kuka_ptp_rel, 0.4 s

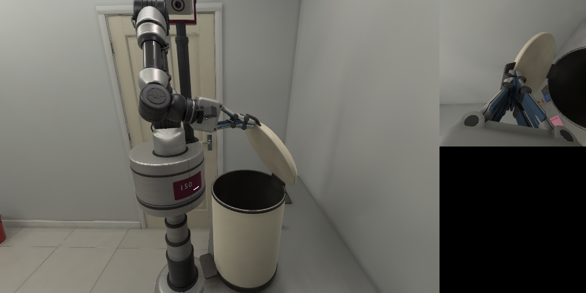R joints 32 15 125 74 83 -50, 441 35 1469, 40 88 -27, -11 -24 -96, 0. Torso joints 351. Camera 797 -403 1614, -68 63 -37, 68 73 -1

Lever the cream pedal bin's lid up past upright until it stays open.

PTP_REL {A1 -10.92, A2 -2.53, A3 -1.13, A4 7.87, A5 -5.78, A6 4.61}
GRIP(0.3)
